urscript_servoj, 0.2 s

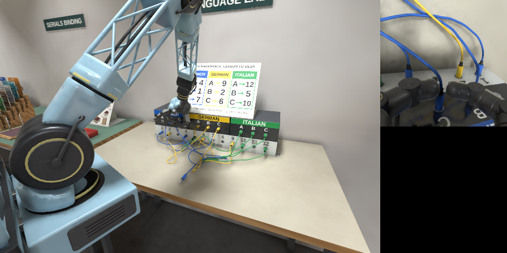R joints 11 41 39 106 -9 34 -86, 669 305 121, -1 35 -94, -38 86 33, 7, tips 0 -17 158, 30 117 163, 0 13 159, -30 117 163. Torso joints 477. Base. Camera 5 -466 501, 66 66 -36, 70 -72 -2
servoj([0.1841, 0.7122, 0.6860, 1.8451, -0.1503, 0.5956, -1.4992])
rq_move(243)
set_thumb([0.000, -0.017, 0.158])
set_index([0.030, 0.117, 0.163])
set_middle([0.000, 0.013, 0.159])
set_ring([-0.030, 0.117, 0.163])
set_torso([0.477])
set_base([0.000, 0.000, 0.0000])

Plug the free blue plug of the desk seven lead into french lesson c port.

servoj([0.2124, 0.6278, 0.6829, 1.9327, -0.1200, 0.5426, -1.4113])
rq_move(224)
set_thumb([0.000, -0.022, 0.158])
set_index([0.030, 0.124, 0.157])
set_middle([0.000, 0.020, 0.160])
set_ring([-0.030, 0.125, 0.157])
